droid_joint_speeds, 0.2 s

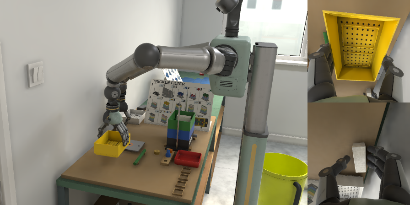R joints 84 -5 -129 37 -59 25 128, 662 -69 49, 0 0 -100, 98 22 0, 43, tips 0 -31 145, 23 30 147, 0 30 147, -23 30 147. L joints 101 44 -125 93 -63 7 -40, 546 313 123, -1 0 -100, 100 3 -1, 114, tips 0 65 146, 23 -66 148, 0 -66 148, -23 -66 147. Torso joints 772. Base. Camera -7 1594 739, 26 -92 -29, -96 -28 4

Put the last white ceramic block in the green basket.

[-0.02, -0.04, -0.04, -0.08, 0.01, 0.05, -0.02, 0.66, 0.000, 0.000, 0.000, 0.000, 0.000, 0.000, 0.000, 0.000, 0.000, 0.000, 0.000, 0.000, 0.00, 0.00, 0.00, -0.01, 0.00, 0.00, 0.00, 0.21, 0.000, 0.000, 0.000, 0.000, 0.000, 0.000, 0.000, 0.000, 0.000, 0.000, 0.000, 0.000, 0.000, 0.000, 0.000, 0.00]
